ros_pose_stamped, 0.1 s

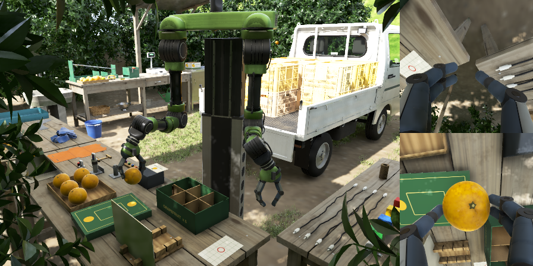R 468 -248 983, -1 -1 -100, -90 43 0, 71, tips 0 -45 145, 12 43 147, -12 44 147. L 403 380 938, 26 5 -96, -51 85 -10, 29, tips 0 24 145, 12 -23 147, -12 -22 146. Base. Camera 1523 578 1590, -87 -39 -30, -41 91 -1
right_pose: {position: {x: 0.4683, y: -0.2483, z: 0.9827}, orientation: {x: 0.532, y: -0.847, z: 0.003, w: 0.006}}
right_gripper: {position: 0.0713}
right_thumb: {thumb_x: 0.0000, thumb_y: -0.0446, thumb_z: 0.1453}
right_index: {index_x: 0.0115, index_y: 0.0432, index_z: 0.1466}
right_middle: {middle_x: -0.0115, middle_y: 0.0443, middle_z: 0.1465}
left_pose: {position: {x: 0.4027, y: 0.3796, z: 0.9378}, orientation: {x: -0.269, y: 0.954, z: -0.014, w: 0.133}}
left_gripper: {position: 0.0289}
left_thumb: {thumb_x: 0.0000, thumb_y: 0.0235, thumb_z: 0.1451}
left_index: {index_x: 0.0115, index_y: -0.0227, index_z: 0.1465}
left_middle: {middle_x: -0.0115, middle_y: -0.0221, middle_z: 0.1460}
base: {forward: 0.0000, left: 0.0000, turn_left: 0.000}

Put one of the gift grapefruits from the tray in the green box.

right_pose: {position: {x: 0.4599, y: -0.1679, z: 0.9951}, orientation: {x: 0.594, y: -0.805, z: -0.005, w: 0.005}}
right_gripper: {position: 0.0566}
right_thumb: {thumb_x: 0.0000, thumb_y: -0.0303, thumb_z: 0.1437}
right_index: {index_x: 0.0115, index_y: 0.0311, index_z: 0.1450}
right_middle: {middle_x: -0.0115, middle_y: 0.0313, middle_z: 0.1459}
left_pose: {position: {x: 0.4025, y: 0.3795, z: 0.9379}, orientation: {x: -0.269, y: 0.954, z: -0.014, w: 0.133}}
left_gripper: {position: 0.0295}
left_thumb: {thumb_x: 0.0000, thumb_y: 0.0245, thumb_z: 0.1451}
left_index: {index_x: 0.0115, index_y: -0.0228, index_z: 0.1464}
left_middle: {middle_x: -0.0115, middle_y: -0.0223, middle_z: 0.1460}
base: {forward: 0.0000, left: 0.0001, turn_left: 0.000}
